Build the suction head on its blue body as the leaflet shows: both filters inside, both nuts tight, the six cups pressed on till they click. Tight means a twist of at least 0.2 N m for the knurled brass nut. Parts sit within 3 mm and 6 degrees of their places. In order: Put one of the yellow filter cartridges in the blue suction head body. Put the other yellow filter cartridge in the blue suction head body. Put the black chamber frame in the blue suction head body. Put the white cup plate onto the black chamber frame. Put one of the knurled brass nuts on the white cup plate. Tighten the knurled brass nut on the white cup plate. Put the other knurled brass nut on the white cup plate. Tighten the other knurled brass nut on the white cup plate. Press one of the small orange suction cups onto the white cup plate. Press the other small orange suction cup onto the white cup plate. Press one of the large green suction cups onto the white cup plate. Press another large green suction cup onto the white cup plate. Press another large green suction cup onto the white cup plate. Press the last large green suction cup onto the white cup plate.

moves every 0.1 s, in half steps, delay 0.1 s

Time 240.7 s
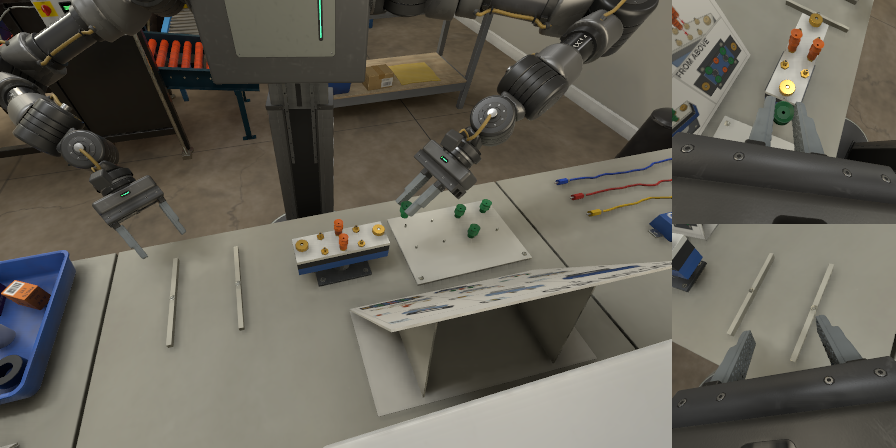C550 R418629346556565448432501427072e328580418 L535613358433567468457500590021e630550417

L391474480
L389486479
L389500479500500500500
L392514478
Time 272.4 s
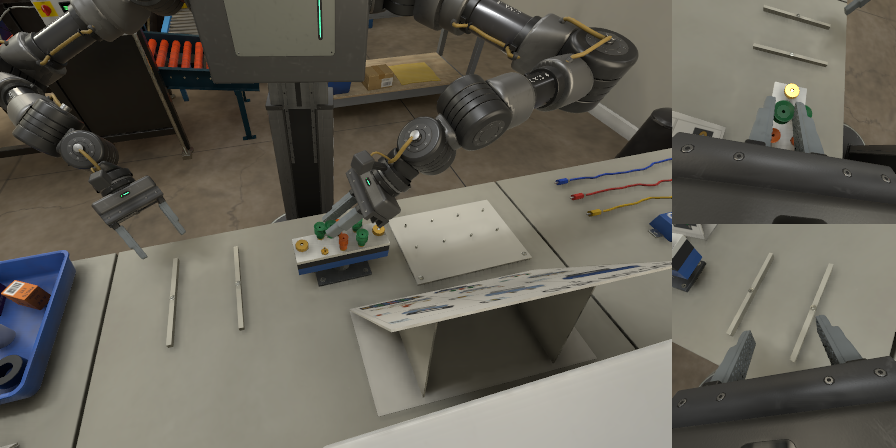C550 R418629345556565448432501427072e328580418 L499613342429568482475499597021e604559382

L500522500
L502510501
L502502501
hold
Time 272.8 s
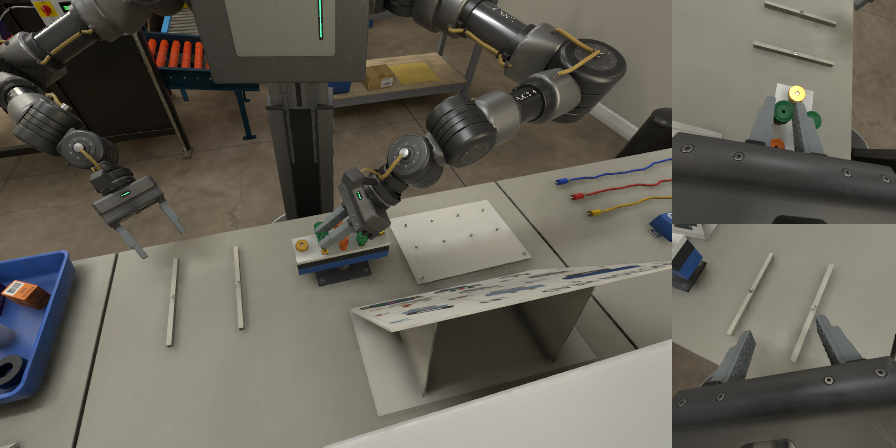C550 R418629346556565448432501427072e328580418 L497618341429568481474500597021e602561380

hold
hold
L500502500
L500506500
L499510502
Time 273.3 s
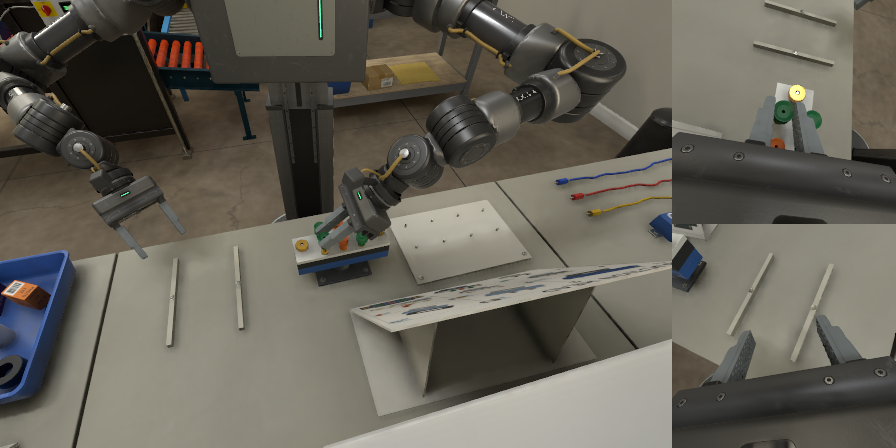C550 R418629346556565448432501427072e328580418 L497618341429568481474500597021e602561381

L500512500
L500512500
L500514500
L499514502
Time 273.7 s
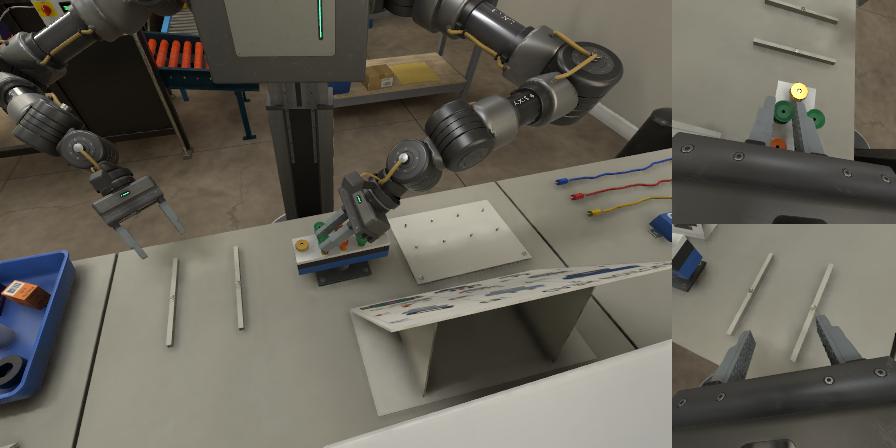C550 R418629346556565448432501427072e328580418 L497620341429568481474500597021e602563381

L499514502
L502514501
L502520501
L502524501
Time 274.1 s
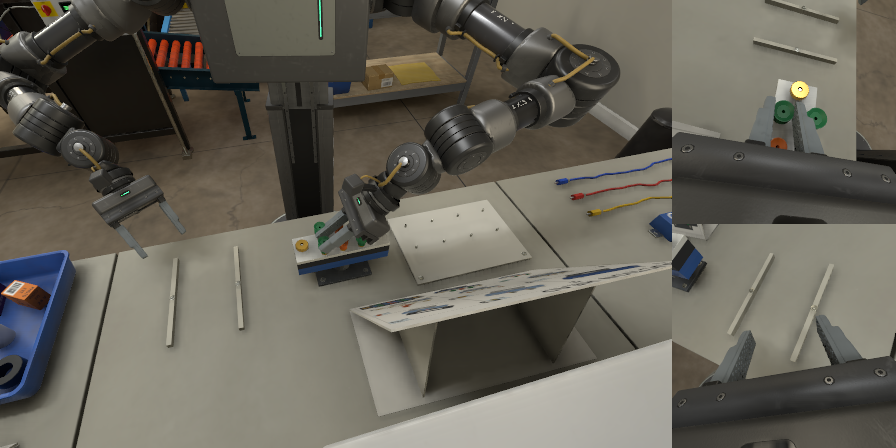C550 R418629346556565448432501427072e328580418 L497621341429567481474500597021e602564381

L500528500
L500532500
L499502497500500500500
L501502498502500496500
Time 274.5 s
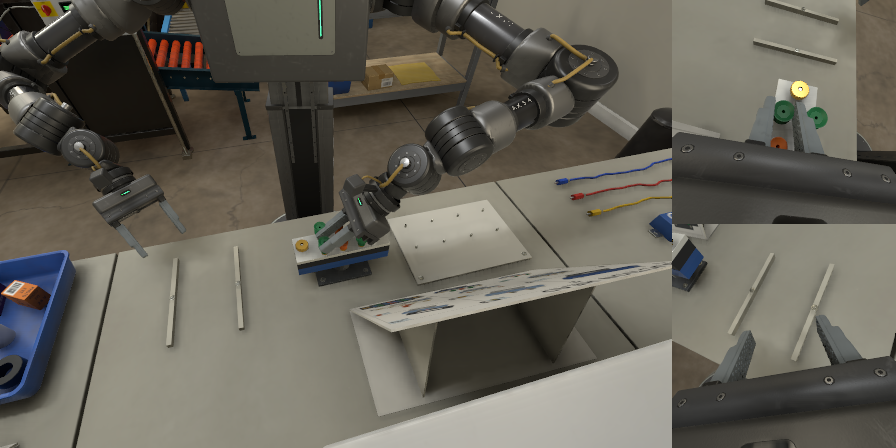C550 R418628346556564448432500427072e328580418 L497621341428566480474501597021e602565382

hold
L500502500501500498500
hold
hold
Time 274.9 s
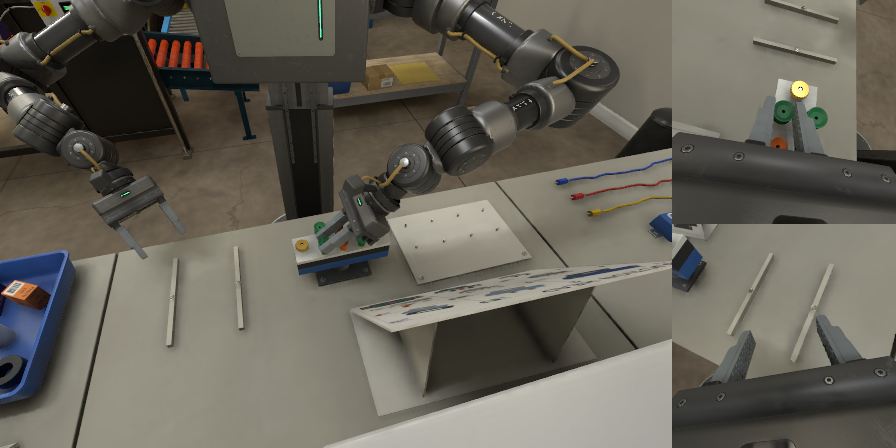C550 R418629346556565448432501427072e328580418 L497621341428567481474500597021e602565381

L500500500
L500496500501500498500
hold
hold
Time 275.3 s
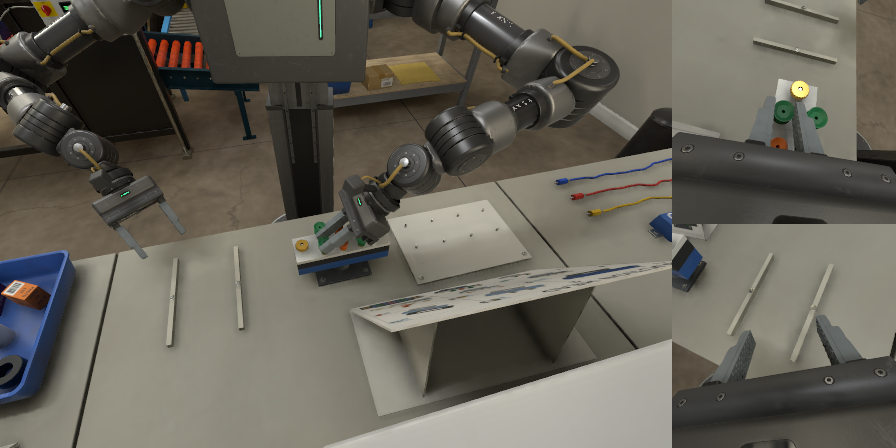C550 R418629346556565448432501427072e328580418 L497621341428567481474500597021e602564381

hold
L500496500501500498510
L500496500501500498505
hold
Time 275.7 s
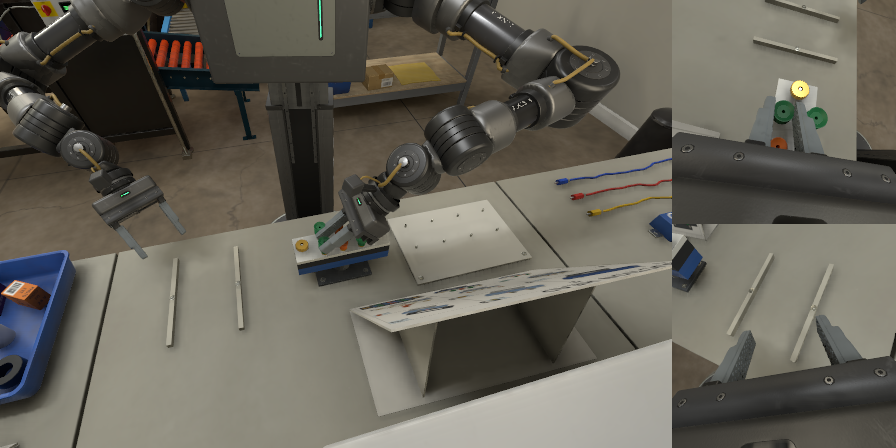C550 R418629345556565448432501427072e328580418 L497621341429568481474500597028e602564381

hold
hold
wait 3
L499482502
L500458500500500500540
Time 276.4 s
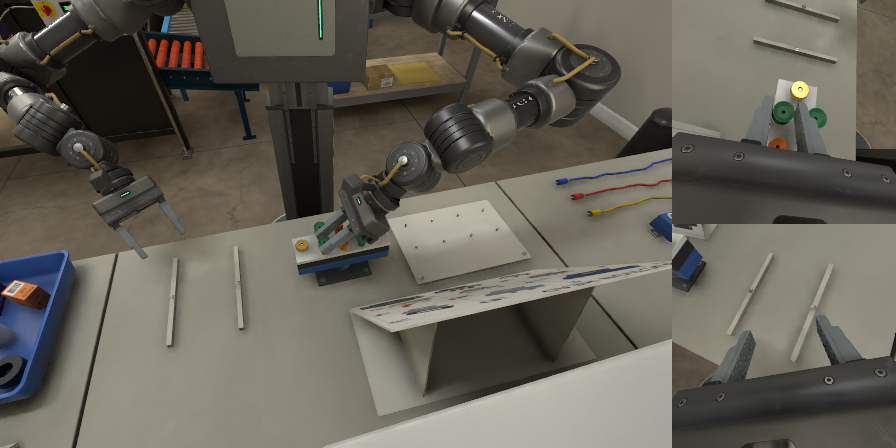C550 R418629346556565448432501427072e328580418 L497621341429568481474500597026e602564381

L500424500499500502540
L500400500499500502540
L499384502500500504540
L500380500500500504538e511430500
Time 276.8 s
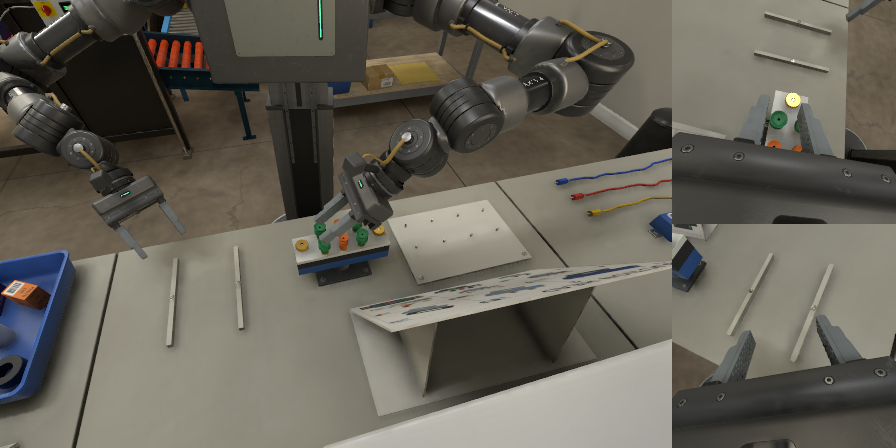C550 R418629345556565448432501427072e328580418 L497608341429567481474500597042e603557380

L500382500500500506500e509428499
L498392499
L498418499498502504500
L498442499
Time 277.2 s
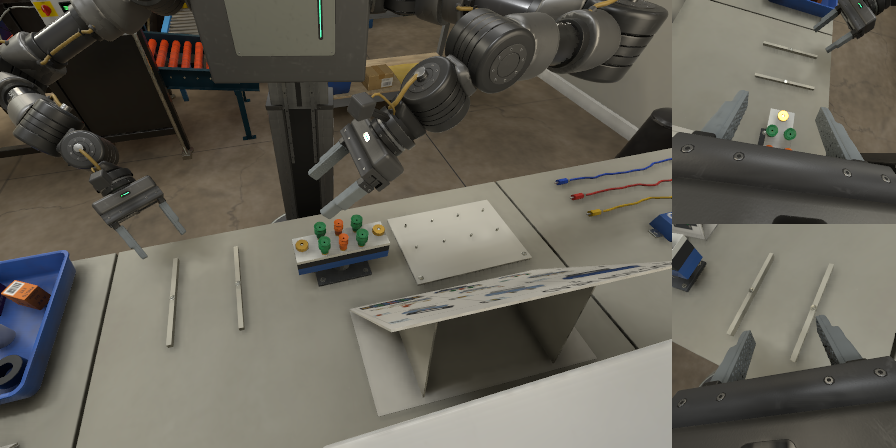C550 R418629346556565448432501427072e328580418 L497586341427565480474500596080e605543380

L500472500
L500488500
hold
hold
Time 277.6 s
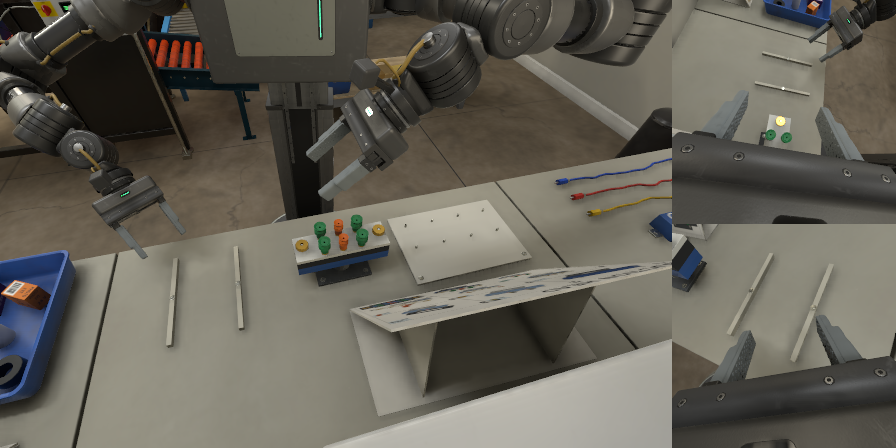C550 R418629346556565448432501427072e328580418 L497578341426564480475500597080e605539381

hold
hold
hold
hold
